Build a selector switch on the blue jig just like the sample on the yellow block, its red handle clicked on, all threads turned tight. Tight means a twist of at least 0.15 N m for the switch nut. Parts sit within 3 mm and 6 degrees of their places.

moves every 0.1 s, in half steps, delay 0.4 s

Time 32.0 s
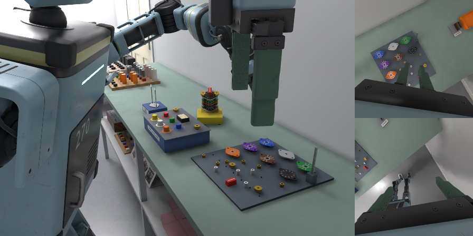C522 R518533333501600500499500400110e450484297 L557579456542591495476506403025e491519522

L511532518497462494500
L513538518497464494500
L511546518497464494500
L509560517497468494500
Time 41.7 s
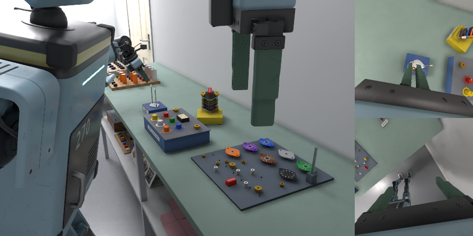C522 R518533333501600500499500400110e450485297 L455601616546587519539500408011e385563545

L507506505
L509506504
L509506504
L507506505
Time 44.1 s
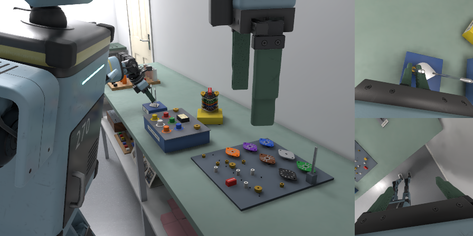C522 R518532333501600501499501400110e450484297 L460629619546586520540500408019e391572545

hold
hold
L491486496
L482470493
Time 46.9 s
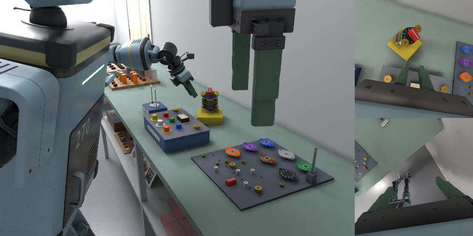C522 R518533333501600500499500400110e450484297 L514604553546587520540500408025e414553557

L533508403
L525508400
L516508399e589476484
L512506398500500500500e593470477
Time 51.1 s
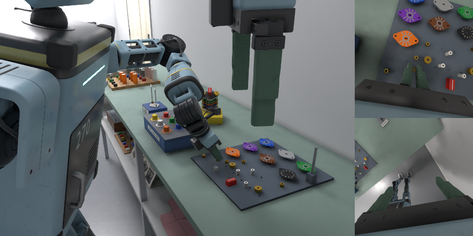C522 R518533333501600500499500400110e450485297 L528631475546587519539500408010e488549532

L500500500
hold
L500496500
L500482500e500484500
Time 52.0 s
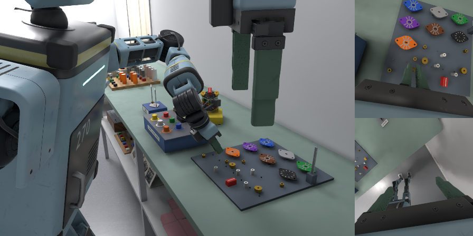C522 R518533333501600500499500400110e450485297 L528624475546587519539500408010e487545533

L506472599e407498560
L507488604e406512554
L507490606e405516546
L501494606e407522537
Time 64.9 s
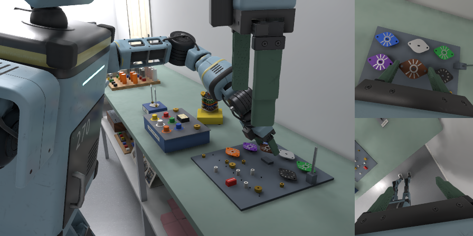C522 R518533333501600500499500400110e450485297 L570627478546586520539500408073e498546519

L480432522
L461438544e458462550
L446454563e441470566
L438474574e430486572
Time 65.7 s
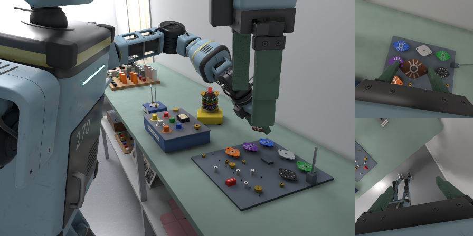C522 R518533333501600501499501400110e450485297 L560609489547586520539500408073e484537535

L433494577
L433494577
L433494579
L433492579
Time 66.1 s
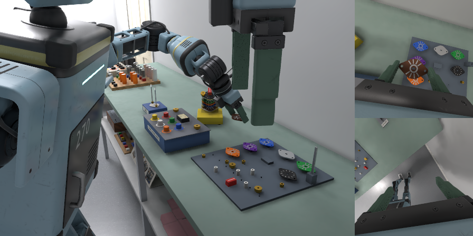C522 R518533333501600501499501400110e450484297 L545608507547586520539500408073e464539549

L433492577
L433494577
L433494579e391540493
L433492577e396544486
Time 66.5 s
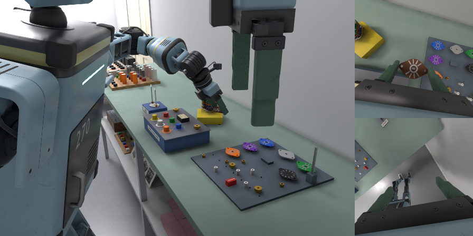C522 R518533333501600501499501400110e450484297 L531606525547586520539500408073e440545558

L433494577e403542479
L433492577
L433494577
L433492579
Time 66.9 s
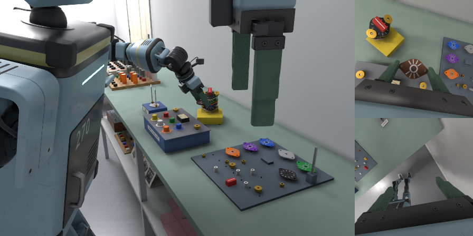C522 R518533333501600501499501400110e450485297 L516605542546586520539500408073e415554557

L433494579e438518471
L433494579e448520471
L435492577e455512474
L433494577e461506477
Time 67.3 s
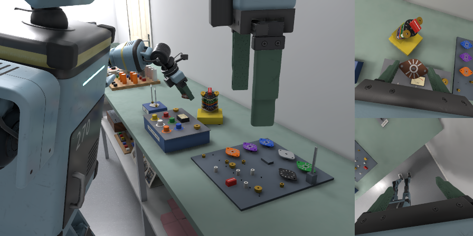C522 R518533333501600501499501400110e450485297 L501603560546586520540500408073e397559552

L433492577e468506479
L433494577e474506482
L433492579e481502487
L433494577e488500492
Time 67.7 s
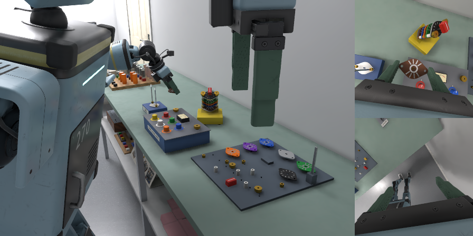C522 R518533333501600501499501400110e450485297 L486601577546586520540500408073e386562546

L434494575e493500495
L442500570e500500500
L452508558e505502503
L470518536
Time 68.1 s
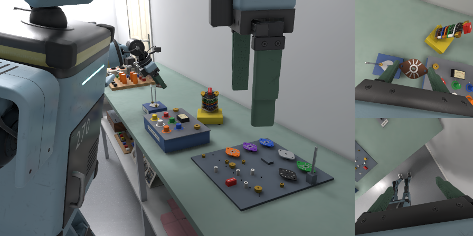C522 R518533333501600501499501400110e450484297 L471600595546587520540500408073e381563543

L488526514
L498518502
L498506500
hold
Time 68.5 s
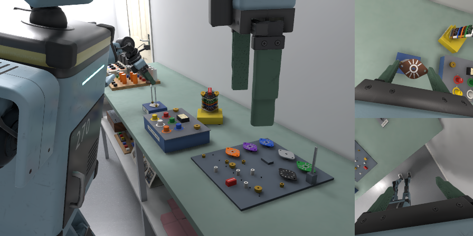C522 R518533333501600501499501400110e450485297 L459601609546587520540500408073e381564543

L500500500
hold
L504502501
L509502504
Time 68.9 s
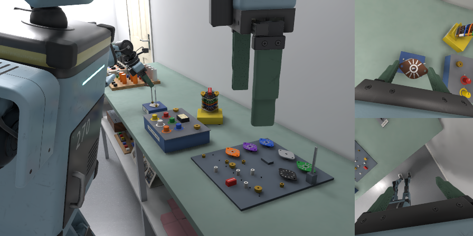C522 R518533333501600500499500400110e450485297 L458604610546587520540500408073e381564542

L509502506
L509502504
L509502503
L509504504
L509504504
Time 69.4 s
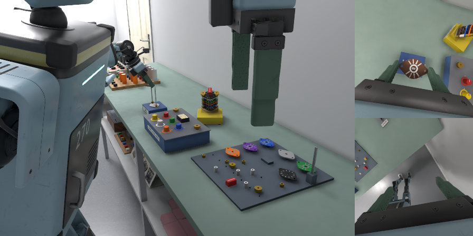C522 R518533333501600500499500400110e450485297 L459604610546587520540500408073e383564543

L509504504
L507504503
L504506501
L502510500
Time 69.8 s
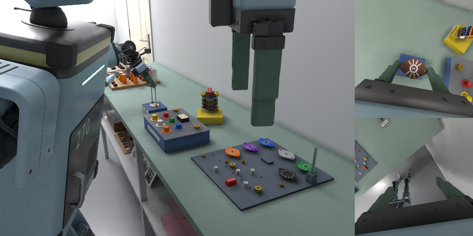C522 R518533333501600500499500400110e450485297 L461605611546587520540500408073e384564544

L500510500
hold
hold
L500500500
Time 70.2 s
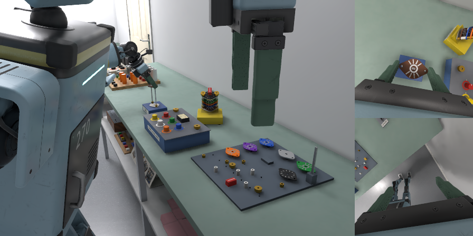C522 R518533333501600500499500400110e450485297 L462606612546587520540500408073e385564545

hold
L500502500
L500516500e502512498
L500532500e504518497
L500552500e504518497
L500568500e506522497
L500566500
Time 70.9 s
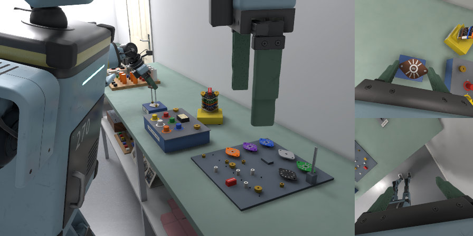C522 R518533333501600500499500400110e450485297 L462608612546587520540500408073e385565544

L500556500
L500540500
L500526500500500500510
L500514500
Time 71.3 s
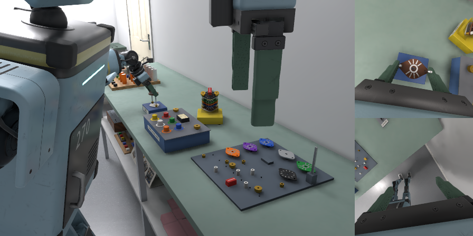C522 R518533333501600500499500400110e450485297 L462620612546587520540500408073e386570544

hold
hold
hold
hold
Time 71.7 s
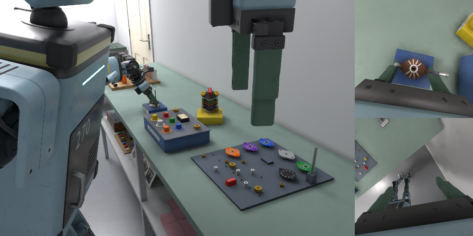C522 R518533333501600500499500400110e450485297 L462628612546587520540500408081e387571544

L491486496
L482468491e482496491
L474446489e473490487
L474426489e472478489
L484410491e481470497
L502406489498500500460e492470503
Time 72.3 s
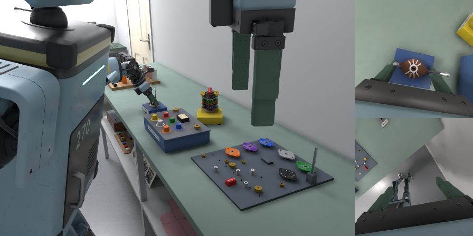C522 R518533333501600500499500400110e450485297 L461626611546587520540500408083e385571543

L531420472500500500460
L554446452500500500460
L568478437500500500460
L575498430e514500510
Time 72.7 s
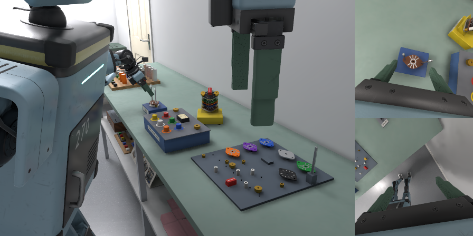C522 R518533333500600500499500400110e450485297 L457609609546587520540500408083e380565541

L578506427e523504514
L577508429e526496518
L577510429e533490523
L576508427e541492525
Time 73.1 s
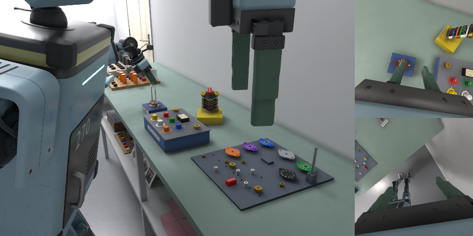C522 R518533333501600500499500400110e450485297 L469599597546587520540500408029e382562543

L576508427e545490526
L574508428e552488527
L574508428e564484529
L577506429e572480530
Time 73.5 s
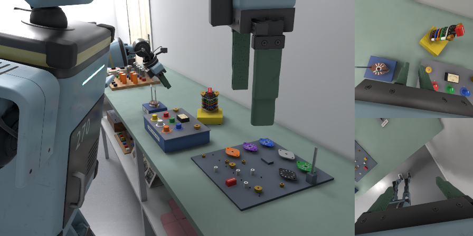C522 R518532333501600500499500400110e450484297 L486601581546586520540500408025e389560548

L577506429e576482527
L574506428
L572508424
L567506419
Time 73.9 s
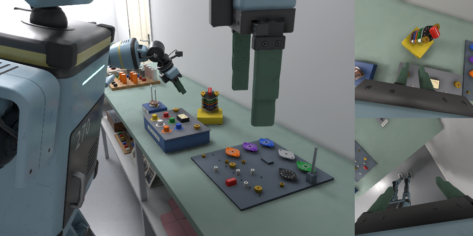C522 R518532333501600500499500400110e450484297 L503603565546586520540500408025e403557554

L560508414
L551508409
L542508405
L533508401
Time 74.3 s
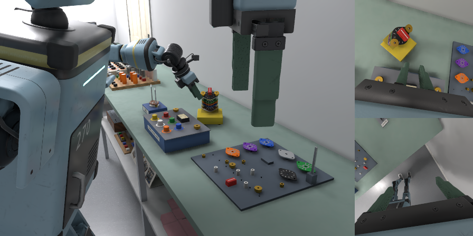C522 R518532333501600500499500400110e450485297 L519604548546586520540500408025e423551558

L522506398e587474484
L512506396e586470478
L503506396
L493510396
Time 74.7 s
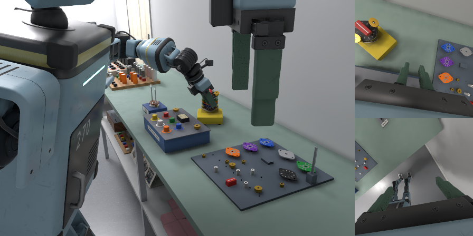C522 R518533333501600500499500400110e450485297 L530606527546586520540500408025e443545557

L487508397
L483506397e585488454
L481508396e589488443
L481512398500500502500e589496433
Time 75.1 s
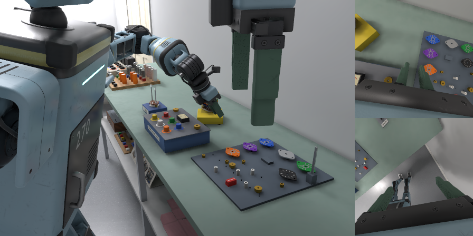C522 R518533333501600500499500400110e450485297 L531608504546586520540500408025e462540551

L484528403e584508428
L487548415e575524430
L490566443e553538446
L495572470e530544464
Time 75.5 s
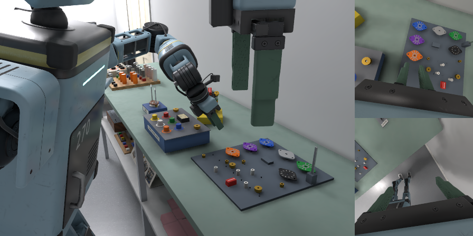C522 R518533333501600500499500400110e450485297 L527609481546586520540500408025e482539538

L498560488e515536481
L500540498
L500520500
hold
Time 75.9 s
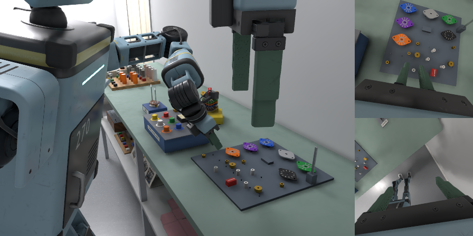C522 R518533333501600500499500400110e450484297 L525621465546587520540500408025e494546525

L500500500
hold
L500502500
L500510500
